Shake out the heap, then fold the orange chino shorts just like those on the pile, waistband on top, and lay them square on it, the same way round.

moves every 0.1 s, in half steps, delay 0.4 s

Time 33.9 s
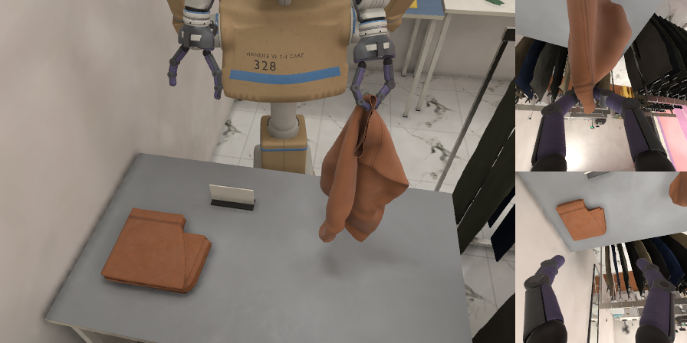C548 R457649452486594470590499456109t500437646i500563647e439594520 L563650431510582444599500517001t500493642i500476645e594601506

R539526507490466497500t500507500i500496500
R538524509490466497500t500502501i500489500
R538524509490466497500t500499500i500498500e468520474
R538526509490466497500t500501500e468526466
R537526506490466497500t500505500i500494500
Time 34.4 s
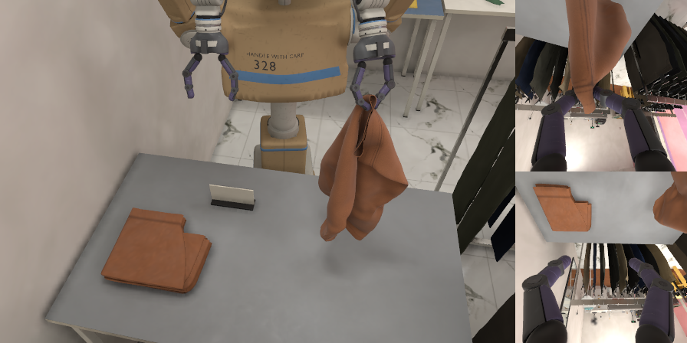C548 R467655453498592460598495483088t500446646i500551647e429596520 L562649431510582444599500517001t500493642i500476645e594601506

R537524506490466497500t500503500i500502500
R537524506490466497500
R537524508490468497500
R539526507490468497500
R539526507490466497500
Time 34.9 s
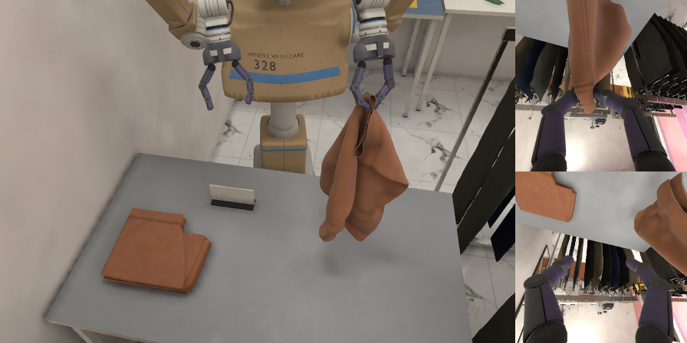C548 R477663454512588454599493514079t500450646i500546647e421600515 L562650431510582444599500517001t500493642i500476645e594601505

R537526506489466499500
R537526506489466499500
R539524507490466497500
R537524506490466497500
R536524505490468497500e497520476
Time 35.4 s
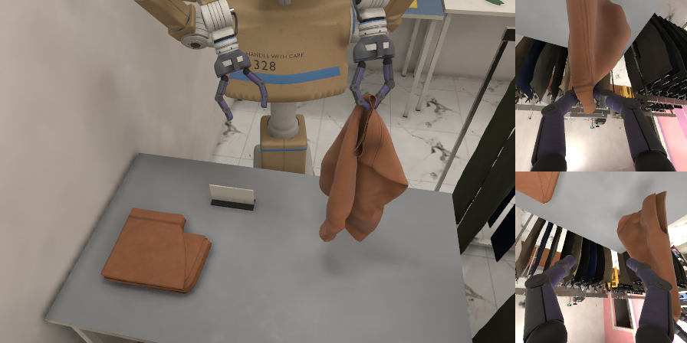C548 R487669455528583452590494542079t500452647i500548647e417605510 L562649432510582444599500517001t500493642i500476645e594601506

R533522506492470498500
R527516505494476499500
R521510504494482499500
R512504504
hold
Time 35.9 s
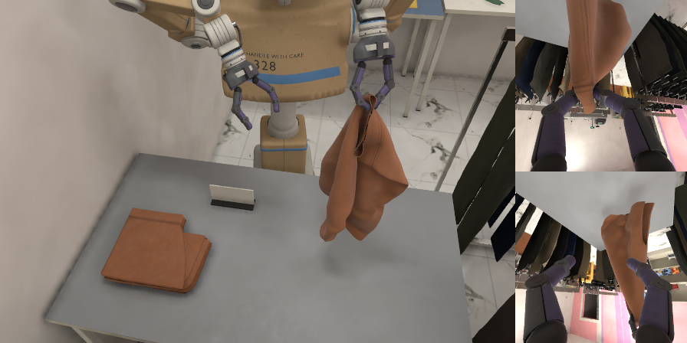C548 R497676455543579455574498567079t500452647i500548647e416610504 L562649431510582444599500517001t500493642i500476645e594601506

hold
hold
hold
hold
hold
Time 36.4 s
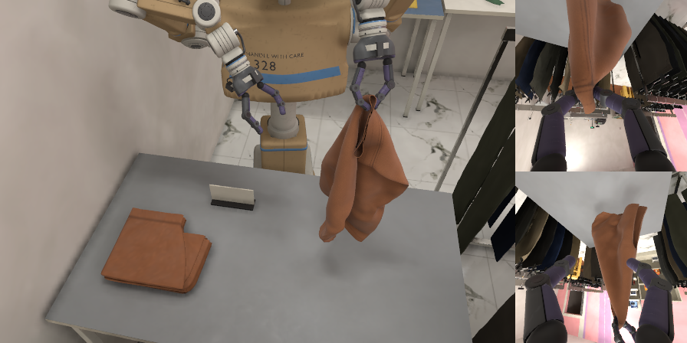C548 R502679456549577458565500576079t500452647i500548647e416612501 L562649431510582444599500517001t500493642i500476645e594601505

hold
hold
hold
hold
hold
hold
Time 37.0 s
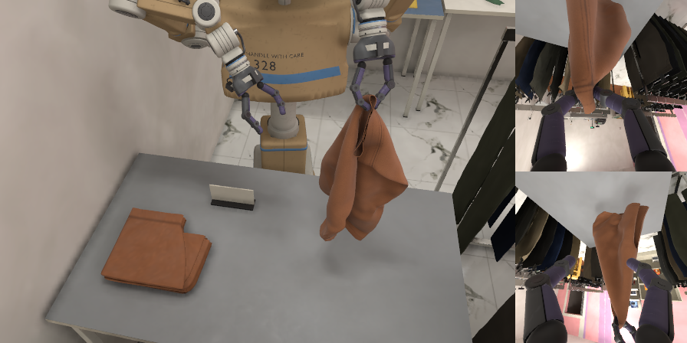C548 R501679456549577458565500576079t500452647i500548647e416612501 L562649431510582444599500517001t500493642i500476645e594601505

L499538515e515504501
L498564521e520498510
R501498503 L503492504e479476536
L505384473e420464551
L502380474e426474534
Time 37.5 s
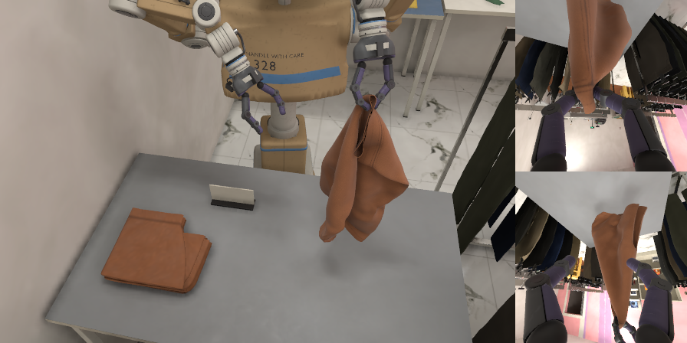C548 R501679456549577458565500576079t500452647i500548647e416612501 L562649431510582444599500517001t500493642i500476645e594601505

L495508509e511504492
L498620535
L503576524
L507446490e469488516
L504360471t500482487e413478529
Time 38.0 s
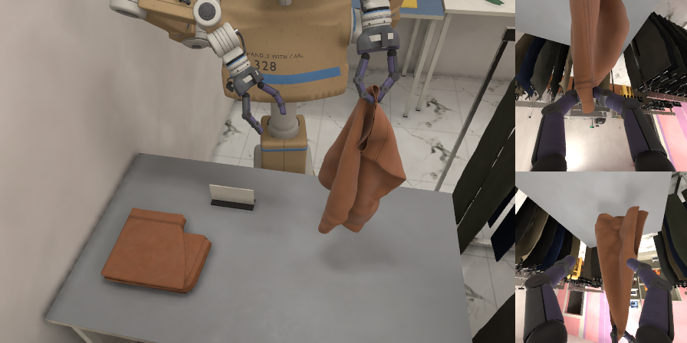C548 R501679456549577458565500576079t500452647i500548647e416613501 L563641429510582444599500517001t500493642i500476645e586596514

L495436493e465494507
L490568524e543514477
L499628536e570522469
L506526510e514504494
L508406480e446486517
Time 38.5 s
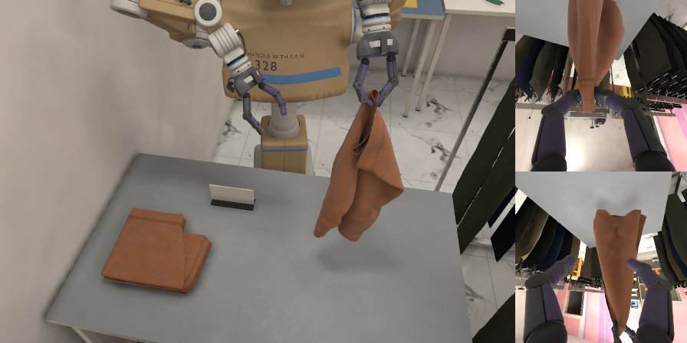C548 R502679456549577458565500576079t500452647i500548647e416613501 L564643429510582444598500517001t500493642i500476645e587596514

L499376475
L493492505
L495586527
L503566520
L505496503
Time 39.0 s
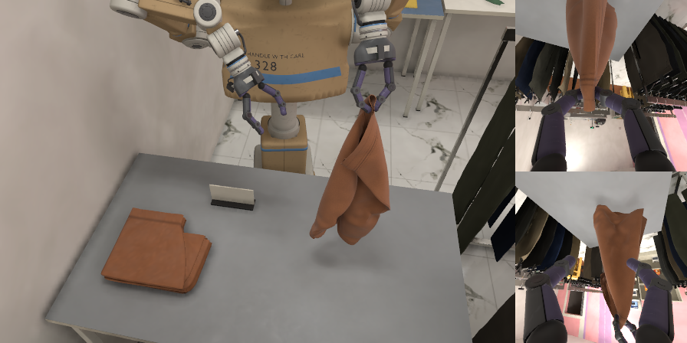C548 R502679455549577458565500576079t500452647i500548647e416613501 L564647430510582444598500518001t500493642i500476645e590597513

L500472500
hold
hold
hold
hold
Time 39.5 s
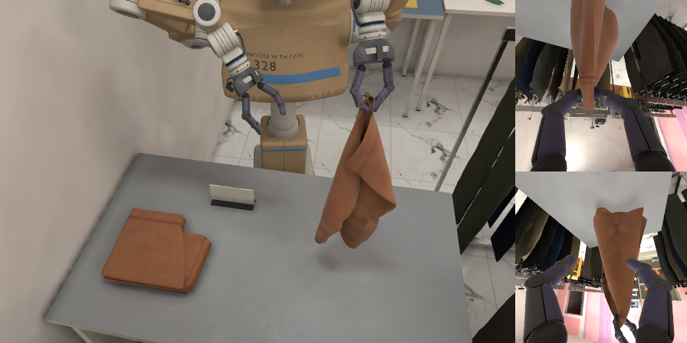C548 R502679456549577458565500576079t500452647i500548647e416613501 L563651431510582444598500517001t500493642i500476645e593597512

hold
hold
hold
hold
hold
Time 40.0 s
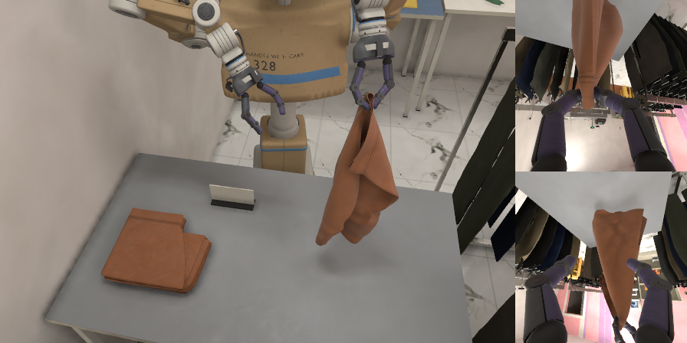C548 R501679456549577458565500576079t500452647i500548647e416613501 L562649432510582444599500517001t500493642i500476645e592597512

hold
hold
hold
hold
hold
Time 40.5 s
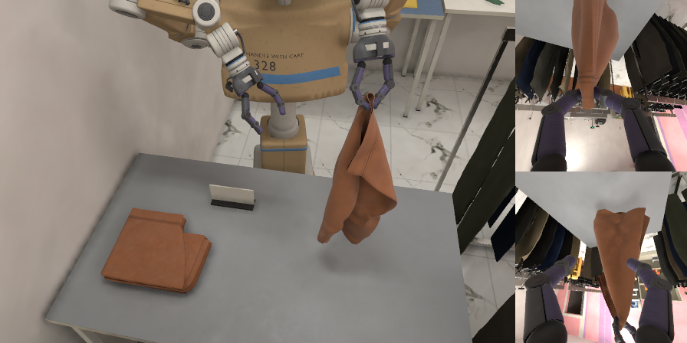C548 R501679456549577458565500576079t500452647i500548647e416613501 L562649432510582444599500517001t500493642i500476645e592597512

hold
hold
hold
hold
hold
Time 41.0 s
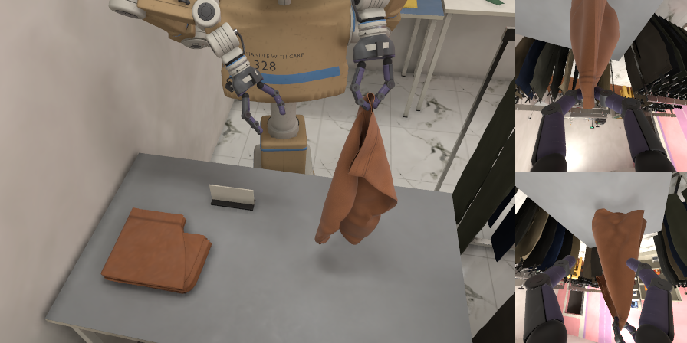C548 R501679456549577458565500576079t500452647i500548647e416613501 L562649432510582444599500517001t500493642i500476645e592597512

hold
hold
hold
hold
hold
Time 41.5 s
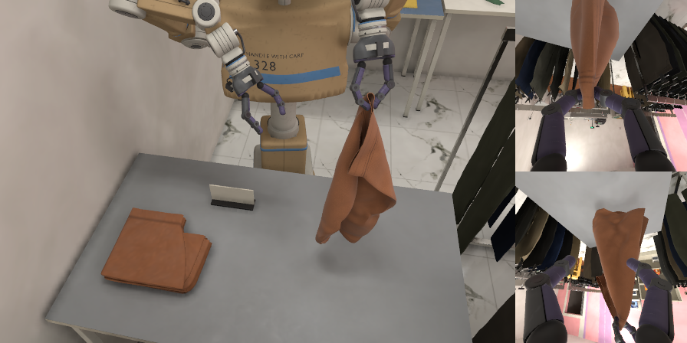C548 R501679456549577458565500576079t500452647i500548647e416613501 L562649432510582444599500517001t500493642i500476645e592597512

hold
hold
hold
hold
hold
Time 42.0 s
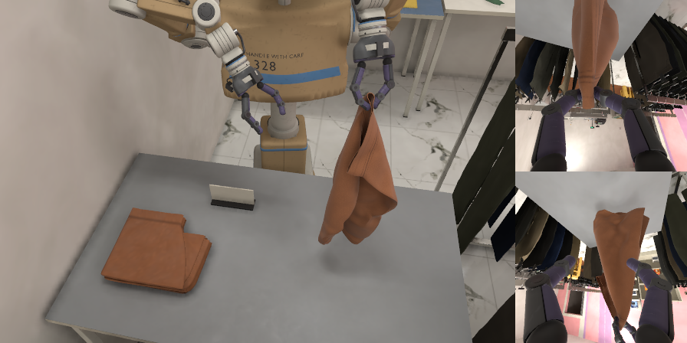C548 R501679456549577458565500576079t500452647i500548647e416613501 L562649432510582444599500517001t500493642i500476645e592597512

hold
hold
hold
hold
hold
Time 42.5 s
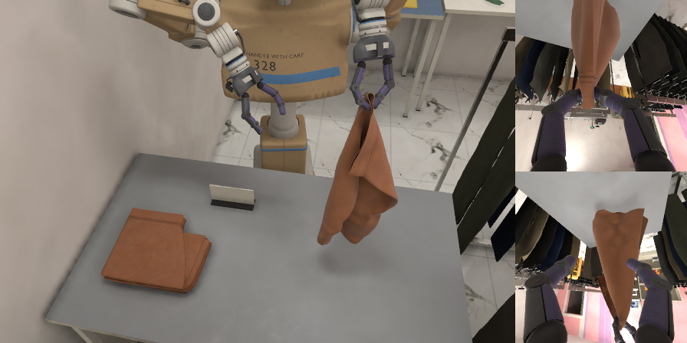C548 R501679456549577458565500576079t500452647i500548647e416613501 L562649432510582444599500517001t500493642i500476645e592597512

hold
hold
hold
hold
hold
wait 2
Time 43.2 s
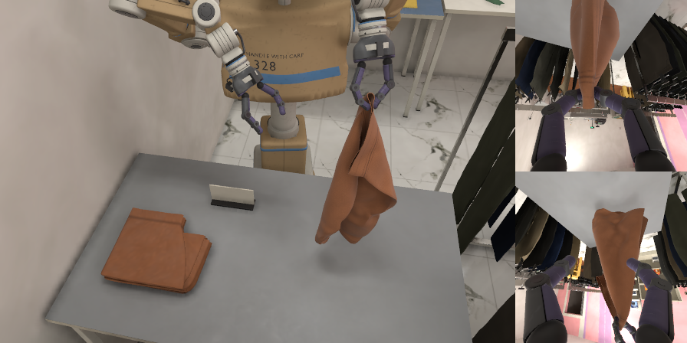C548 R501679456549577458565500576079t500452647i500548647e416613501 L562649432510582444599500517001t500493642i500476645e592597512

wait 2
L501496503500506500500
L503496504500510500500
L503496504500516500500
L504496505499522502500
L504496505499526502500
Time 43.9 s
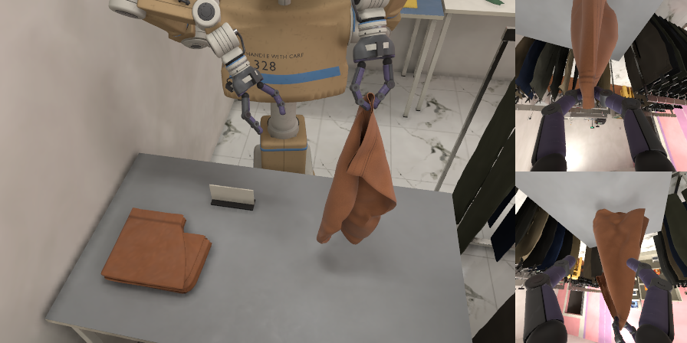C548 R501679456549577458565500576079t500452647i500548647e416613501 L562649432510582444599500517001t500493642i500476645e592597512

L505496503499526502500
L503496504500528500500
L501498503500528500500e537518485
L501496503500528500500
L504496502500526500500
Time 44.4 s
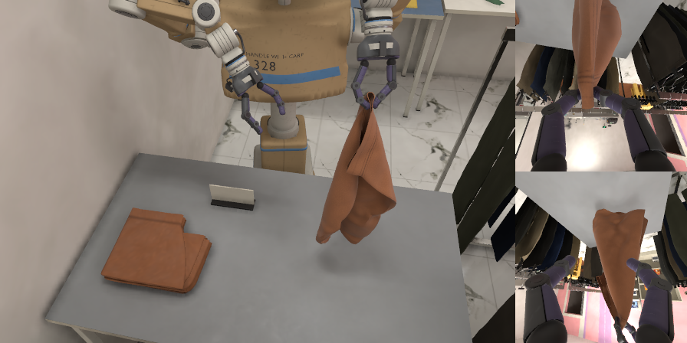C548 R501679456549577458565500576079t500452647i500548647e416613501 L563649432501582443600500502000t500493642i500476645e599598512

L504496502500528500500
L503498504500528500500
L503496504499528502500
L503496504499528502500
L501496503500526500500
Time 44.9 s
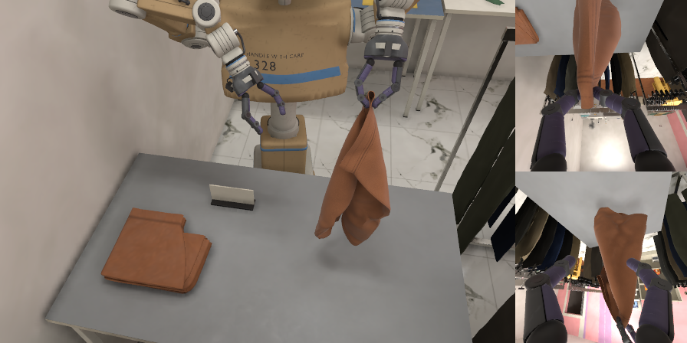C548 R501679456549577458565500576079t500452647i500548647e416613501 L563649431487582444598500478000t500493642i500476645e608601511

L502496501500526500500
L501496503500528500500
L504496502500528500500
L503496504500528500500
L501496503500528500500
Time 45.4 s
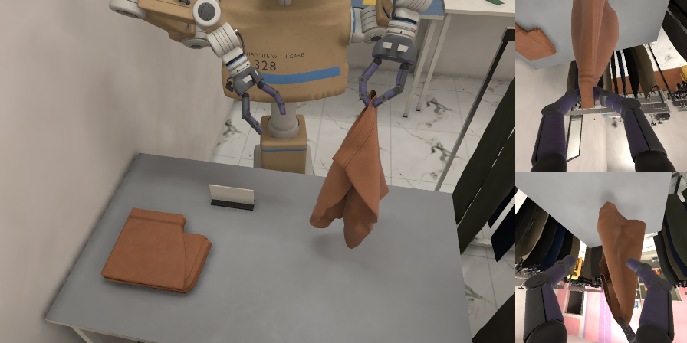C548 R502679456549577458565500576079t500452647i500548647e416613501 L563649431474582449589500455000t500493642i500476645e615604511

L501496503500526500500
L502496501499526502500
L501496503500526500500
L501496503500524500500
L499496502500520500500
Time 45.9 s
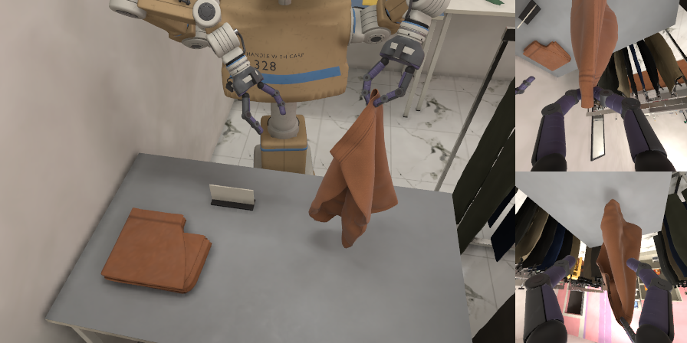C548 R502679456549577458565500576079t500452647i500548647e416613501 L564649431462582457575500434000t500493642i500476645e618607510

L499498502500514500500
L498496504
hold
hold
hold
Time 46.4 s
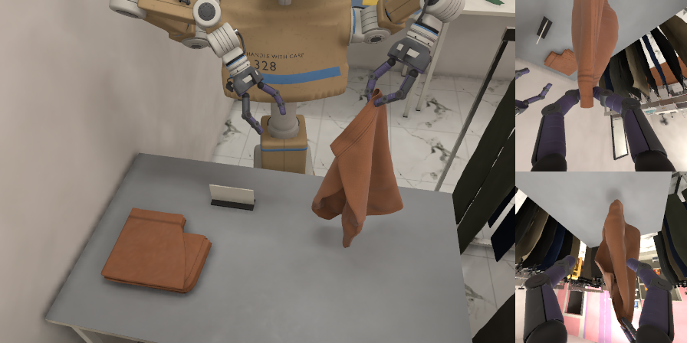C548 R502679456549577458565500576079t500452647i500548647e416613501 L564649431454582465560500420000t500493642i500476645e618608508

hold
hold
hold
hold
hold
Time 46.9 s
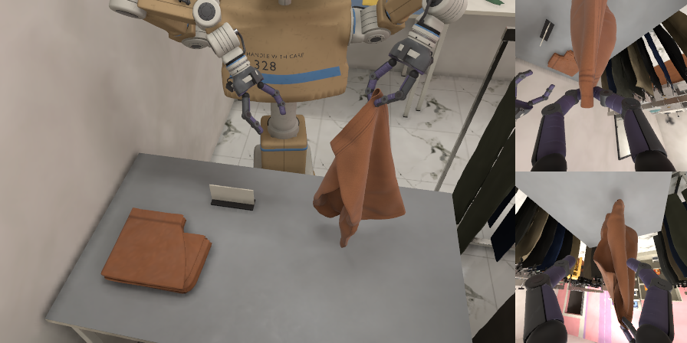C548 R502679456549577458565500576079t500452647i500548647e416613501 L564649431453582467557500418000t500493642i500476645e617608508

hold
hold
hold
hold
hold
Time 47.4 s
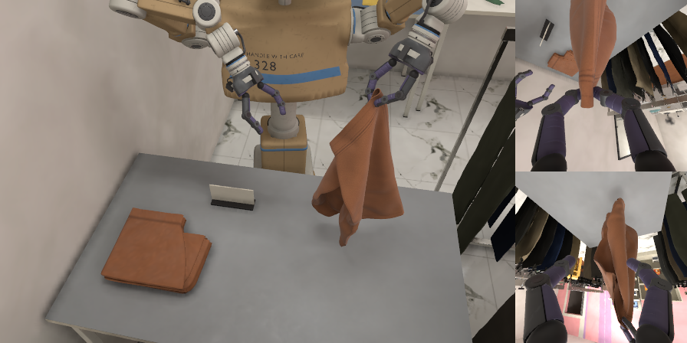C548 R502679456549577458565500576079t500452647i500548647e416613501 L564649431453582467557500418000t500493642i500476645e617608508

hold
hold
hold
hold
hold
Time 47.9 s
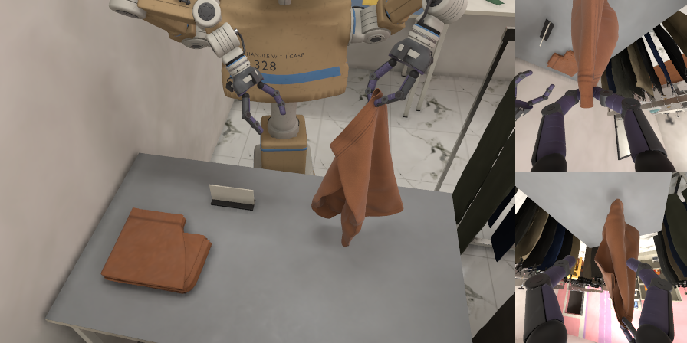C548 R502679456549577458565500576079t500452647i500548647e416613501 L564649431453582467557500418000t500493642i500476645e617608508

hold
hold
hold
hold
hold
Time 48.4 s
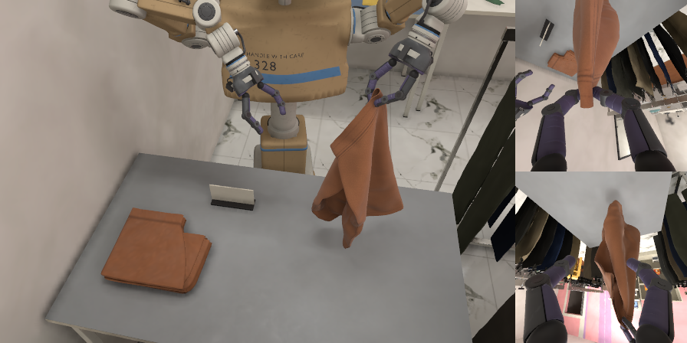C548 R502679456549577458565500576079t500452647i500548647e416613501 L564649431453582467557500418000t500493642i500476645e617608508

hold
hold
hold
hold
hold
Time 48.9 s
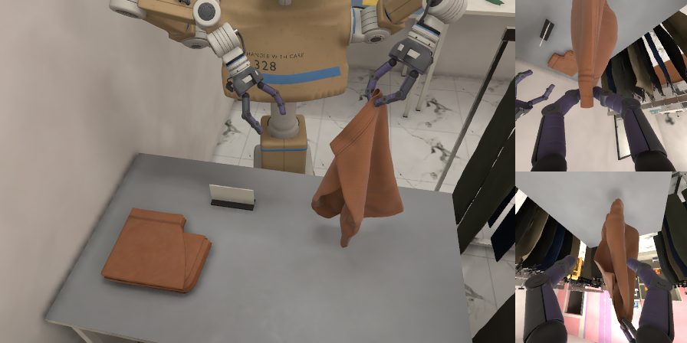C548 R502679456549577458565500576079t500452647i500548647e416613501 L564649431453582467557500418000t500493642i500476645e617608508

hold
hold
hold
hold
hold
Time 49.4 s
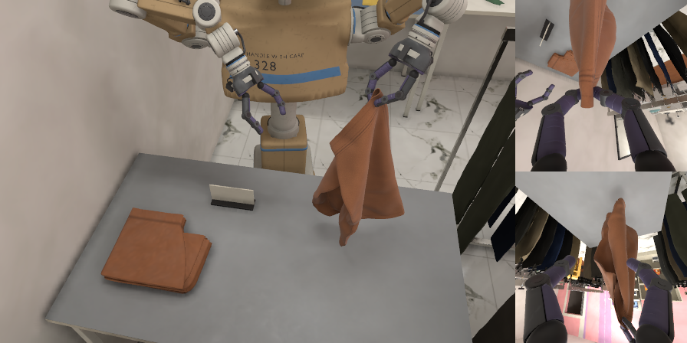C548 R502679456549577458565500576079t500452647i500548647e416613501 L564649431453582467557500418000t500493642i500476645e617608508

hold
hold
hold
hold
hold
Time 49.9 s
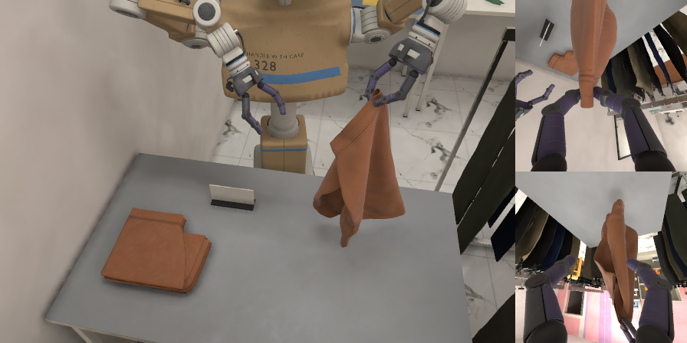C548 R502679456549577458565500576079t500452647i500548647e416613501 L564649431453582467557500418000t500493642i500476645e617608508

hold
hold
hold
hold
hold
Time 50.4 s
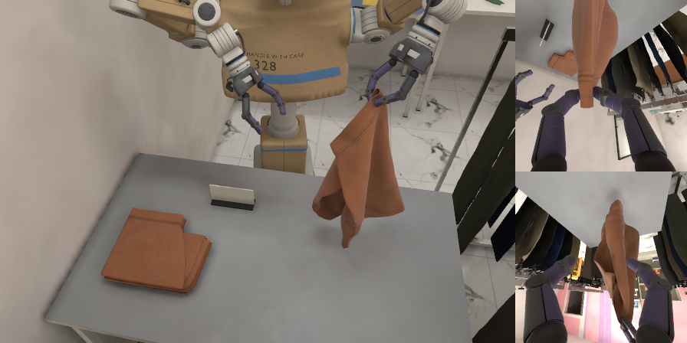C548 R502679456549577458565500576079t500452647i500548647e416613501 L564649431453582467557500418000t500493642i500476645e617608508

hold
hold
hold
hold
hold
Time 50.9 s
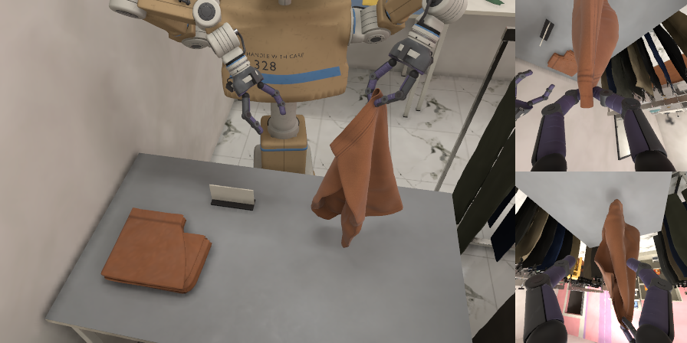C548 R502679456549577458565500576079t500452647i500548647e416613501 L564649431453582467557500418000t500493642i500476645e617608508

hold
hold
hold
hold
hold
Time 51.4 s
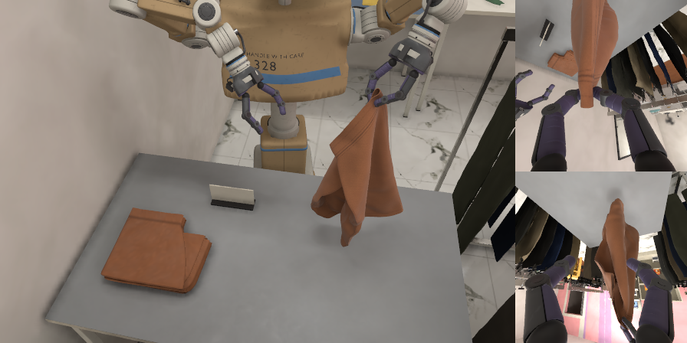C548 R502679456549577458565500576079t500452647i500548647e416613501 L564649431453582467557500418000t500493642i500476645e617608508

hold
hold
hold
hold
hold
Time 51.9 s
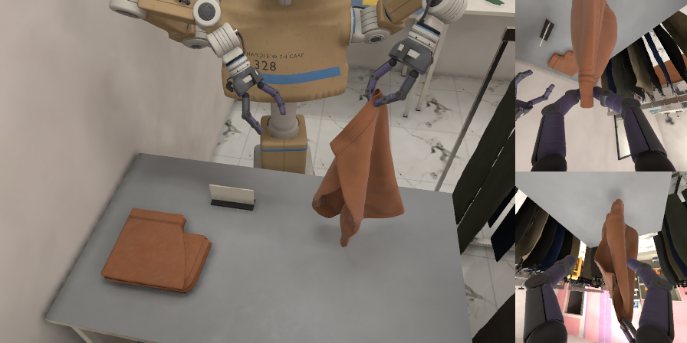C548 R502679456549577458565500576079t500452647i500548647e416613501 L564649431453582467557500418000t500493642i500476645e617608508

R502498501499500497500t500503500i500496500 L498496504500498500500
R507498499497500496500t500511500i500489500 L498496504500494500500
R511500497496502495500i500489500 L498496504500488500500
R515502497494504495500t500509500i500488500 L498496504500486500500
R516502495493504492500t500501499i500496499 L498496504500484500500
R519500494491504491500t500512497i500482496 L498496504500482500500
R519500494491504491500t500503499i500495499 L498496504500480500500
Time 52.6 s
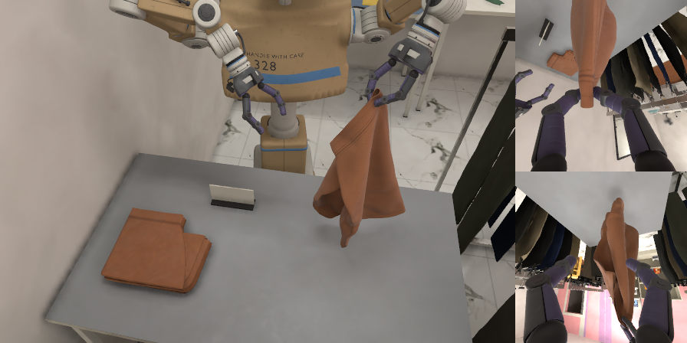C548 R502679455550576458565500576073t500455647i500545647e416613500 L564649431454582466559500419000t500493642i500476645e617608508

R519502494491504491500t500514498i500480496 L498496504500480500500
R517502493491504491500t500498501i500505502 L498498504500480500500e494492503
R517502493491504491500t500498501 L496496503500480500500
R519502494491506491500 L496496503500482500500
R519502494491506491500 L496496503500480500500
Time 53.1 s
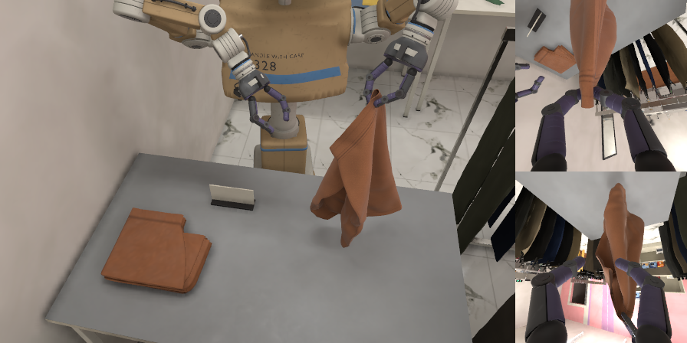C548 R507680453553570452567500574041t500469645i500527645e419614497 L564649431459582459570500429000t500493642i500476645e618608509

R520502492491504491500 L496496503500480500500
R519502494491504491500 L498496504500482500500
R516500495493504492500 L496496503500482500500
R515500497492504494500 L498496504500484500500
R512500495494504495500 L498496504500486500500
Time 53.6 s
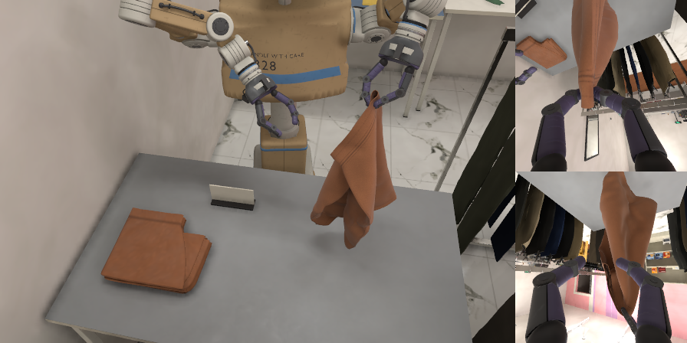C548 R512681450556562444571500571047t500468646i500531647e423616494 L564649430467582453582500442000t500493642i500476645e617606510

R510500498496502495500 L498496504500490500500
R504498500e505502498
hold
hold
L498496504
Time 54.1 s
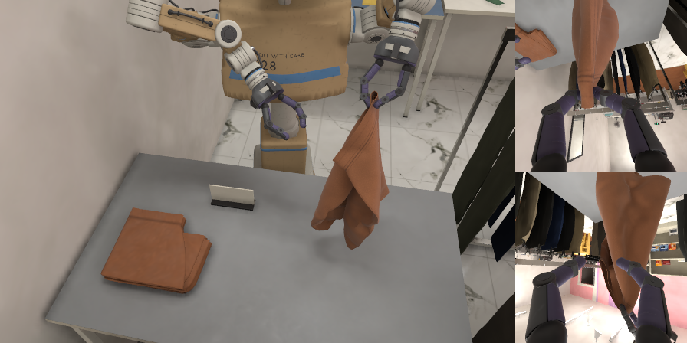C548 R517682448557555439573500568047t500468646i500532647e427618491 L564649430474582448589500455000t500493642i500476645e614604510

hold
hold
hold
L495496504
hold
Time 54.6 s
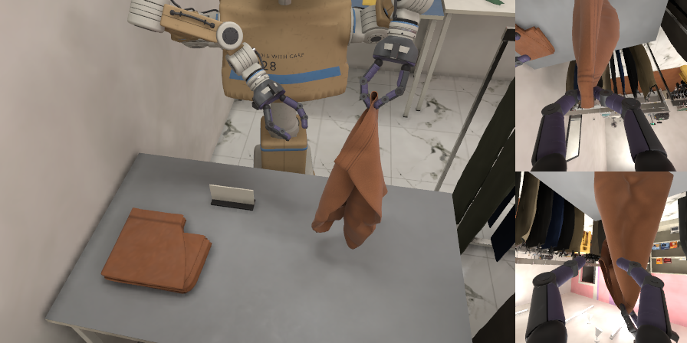C548 R518682448558553438573500568047t500468646i500532647e428617491 L564649430476582448590500457000t500493642i500476645e614604510

hold
hold
hold
hold
hold
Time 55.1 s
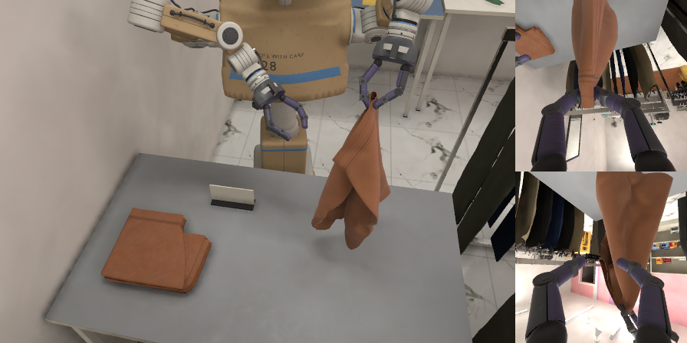C548 R518682448558553438573500568047t500468646i500532647e428617491 L563649430475582448590500457000t500493642i500476645e614604510

hold
hold
hold
hold
hold
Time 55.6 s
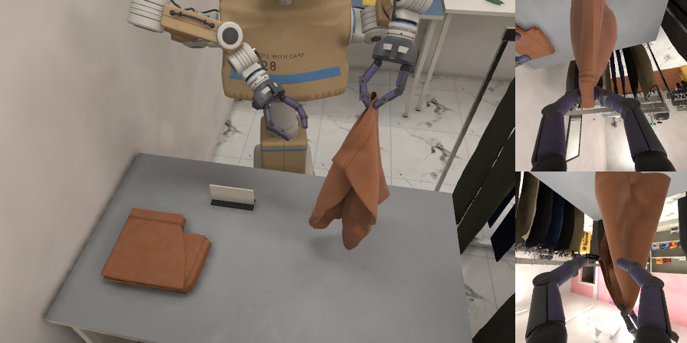C548 R518682448558553438573500568047t500468646i500532647e428617491 L563649430475582448590500457000t500493642i500476645e614604510

hold
hold
hold
hold
hold
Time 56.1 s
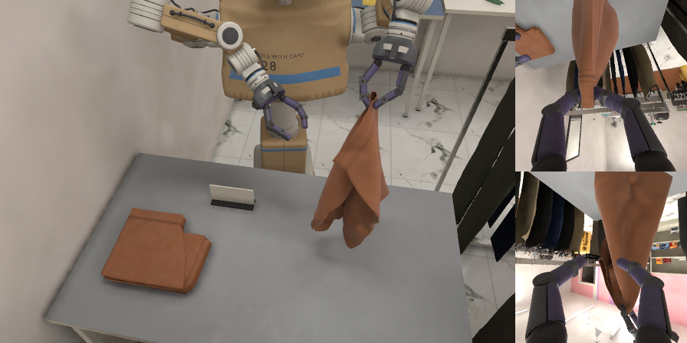C548 R518682448558553438573500568047t500468646i500532647e428617491 L563649430475582448590500457000t500493642i500476645e614604510

hold
hold
hold
hold
hold
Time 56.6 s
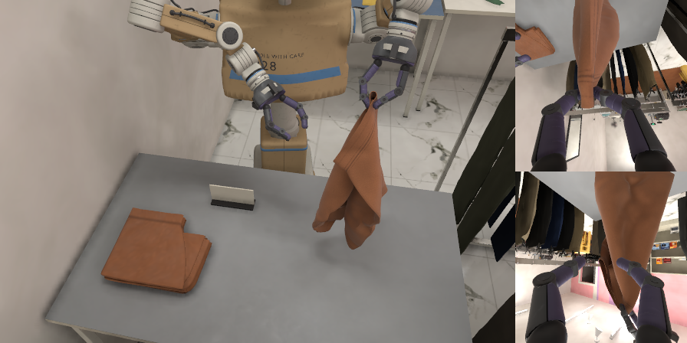C548 R518682448558553438573500568047t500468646i500532647e428617491 L563649430475582448590500457000t500493642i500476645e614604510

hold
hold
hold
hold
hold
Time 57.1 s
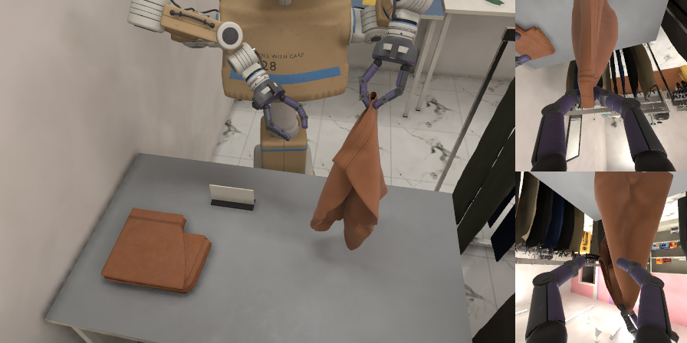C548 R518682448558553438573500568047t500468646i500532647e428617491 L563649430475582448590500457000t500493642i500476645e614604510

hold
hold
hold
hold
hold
